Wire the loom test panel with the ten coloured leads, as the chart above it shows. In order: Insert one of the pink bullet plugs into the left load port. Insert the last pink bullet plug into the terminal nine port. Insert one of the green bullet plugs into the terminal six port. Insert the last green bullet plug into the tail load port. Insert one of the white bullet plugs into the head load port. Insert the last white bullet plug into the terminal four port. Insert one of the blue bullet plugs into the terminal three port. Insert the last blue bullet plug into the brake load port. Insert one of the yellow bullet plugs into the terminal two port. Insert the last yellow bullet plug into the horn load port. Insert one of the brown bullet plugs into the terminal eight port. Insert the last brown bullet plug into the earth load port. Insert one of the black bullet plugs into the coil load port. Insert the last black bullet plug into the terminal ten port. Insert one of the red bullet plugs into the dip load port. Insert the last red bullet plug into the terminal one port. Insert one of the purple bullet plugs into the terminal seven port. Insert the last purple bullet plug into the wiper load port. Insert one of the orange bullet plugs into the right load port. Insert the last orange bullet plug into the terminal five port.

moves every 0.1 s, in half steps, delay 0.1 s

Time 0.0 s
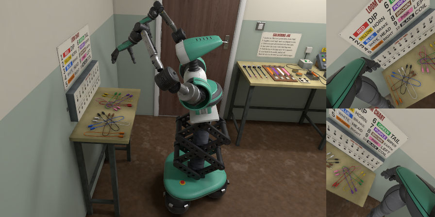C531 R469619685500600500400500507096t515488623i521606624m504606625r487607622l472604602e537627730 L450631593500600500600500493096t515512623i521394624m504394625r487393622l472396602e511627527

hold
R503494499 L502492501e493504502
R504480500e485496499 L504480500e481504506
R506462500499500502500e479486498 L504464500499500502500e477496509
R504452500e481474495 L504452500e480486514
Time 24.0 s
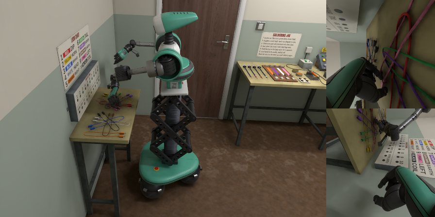C531 R407699758426567503496500400010t515529624i515565626m506544574r490540566l478539560e524663781 L427739643553575461559500581010t515471624i515436626m506456574r490460566l478461560e443660613

Le503508499
hold
hold
Lt500497500i500503500
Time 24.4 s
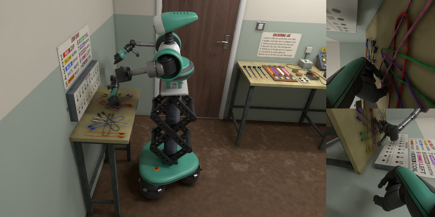C531 R407699757426567503496500400010t515529624i515565626m506544574r490540566l478539560e524663781 L426740643553575461559500581010t514471624i515435626m506456574r490460566l478461560e444661612

Lt501495500i501505500
Li501506500
Lt501495500i501507500
Lt500496500i501508499
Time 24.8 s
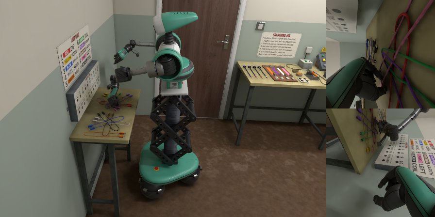C531 R407699757426567503496500400010t515529624i515565626m506544574r490540566l478539560e524663781 L426739643553575461559500581004t515467624i515438626m506456574r490460566l478461560e444661612

Lt500496500i501508499
Lt500499500i501506499
Lt501490496i502514495m500500498r500500499l501500499
Lt502479492i504524490m500500497r500500497l501500497
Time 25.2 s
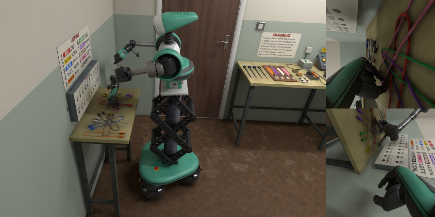C531 R407699757426567503496500400010t515529624i515565626m506544574r490540566l478539560e524663781 L426739643553575461559500581001t515465625i515441627m506456574r490460566l478461560e444661612

Lt504472487i506530485m500500497
Lm500500497r500500497
Lm500500497r500500497l501500498
Lm500500497l501500498
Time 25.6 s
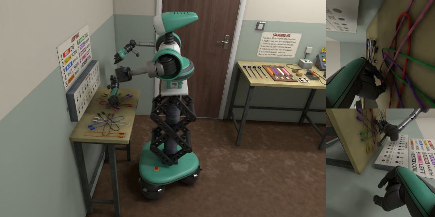C531 R407699757426567503496500400010t515529624i515565626m506544574r490540566l478539560e524663781 L426739643553575461559501581000t514463624i516443626m506456571r490460563l479461557e444661612

Lm500500497r500500497l500500498
Lm500500497r500500497l500500498
hold
Lm500500497r500499497l500499498
L502500501
L502484501
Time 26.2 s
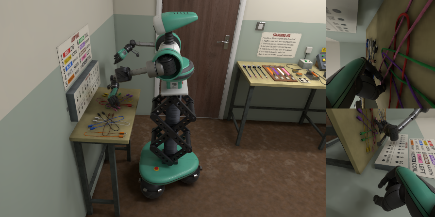C531 R407699757426567503496500400010t515529624i515565626m506544574r490540566l478539560e524663781 L426739643553575461559500581000t514463624i516443626m506456566r490460558l479460553e444661612

L501466503500502500500t506474488m500499498r500499499l500499498e491470496
L499454513502510501500t505481493i504522491m500499498e489458500
L496450526506520500500t504489496i502514495r499499499e490458503
L497450537509528499500t503488496r499499499
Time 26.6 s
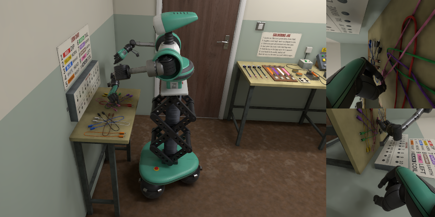C531 R407699757426567503496500400010t515529624i515565626m506544574r490540566l478539560e524663781 L426734644551576460561500579000t515463624i516443626m507455563r490459557l478459551e442656612

L496450544509532499500r499498499
L495452547509534499500e498478510
L494454545509534499500e500484506
L494450543509538499500e498480499
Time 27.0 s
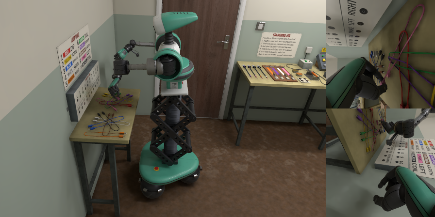C531 R407699757426567503496500400010t515529624i515565626m506544574r490540566l478539560e524663781 L425723653542578454578495563000t516464624i516442626m507455563r490457556l478459551e441649614

L493440540507542498500e497472497
L494426532504548500500e496444494
L493414523504552501500e498404493
L494406515503556503500t501484495i503517494e506376483
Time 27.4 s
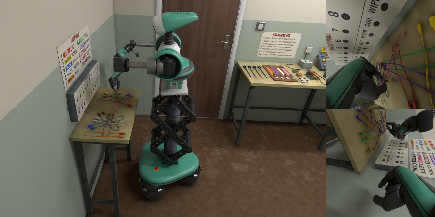C531 R407699757426567503496500400010t515529624i515565626m506544574r490540566l478539560e524663781 L423710661527581448593492535000t517464624i516442626m507455563r490457556l478459551e441642613

L495402507501556503500t501481493i503520492e510390468
L496396499501556503500t501479492i504523491e515412450
L496394494500558504500t501487495i503515494e519422434
L496394488502558507500t501487496i503514495
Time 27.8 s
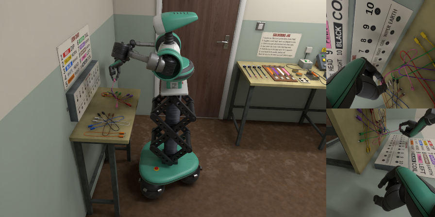C531 R407699758426567503497500400010t515529624i515565626m506544574r490540566l478539560e524663781 L421689663501582443600494494000t516464624i516443626m507455563r490457556l478459551e443619607

L495394485502556507500t501486495i502516494
L494394483502556507500t501483494i502518493
L494392481503558508500t502480492i503521491
L496392477503558508500t503477491i505523490
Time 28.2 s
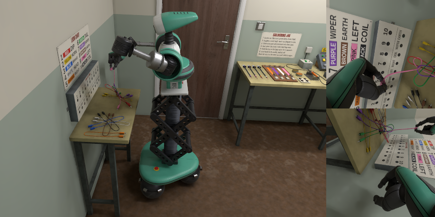C531 R407699757426567503497500400010t515529624i515565626m506544574r490540566l478539560e524662781 L418666660473582449588500452000t516464624i516443626m507455563r490457556l478459551e448607589

L493392474503558508500t503475489i505526488
L493390474506558507500t504473488i504529486
L491390473508556507500i506528486
L491394473509556505500
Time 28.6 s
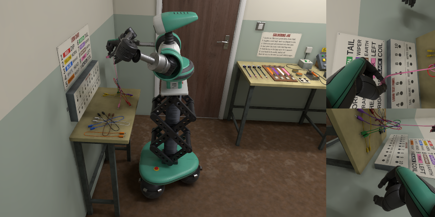C531 R407699757426567503497500400010t515529624i515565626m506544574r490540566l478539560e524663781 L416643656449581469559507420000t516463624i516443626m507455563r490457556l478459551e458607565

L490396475507556503500
L490404477507552503500e528520461
L488414481507546503500e517514477
L490424481506540502500
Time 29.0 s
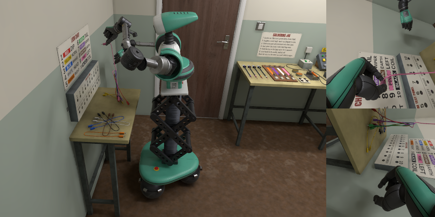C531 R407699757426567503496500400010t515529624i515565626m506544574r490540566l478539560e524663781 L414620651439579496523513404000t516464624i516443626m507455563r490457556l478459551e466612552

L491432484506536502500
L492440486506532502500
L492450488504526500500
L495462492503520499500
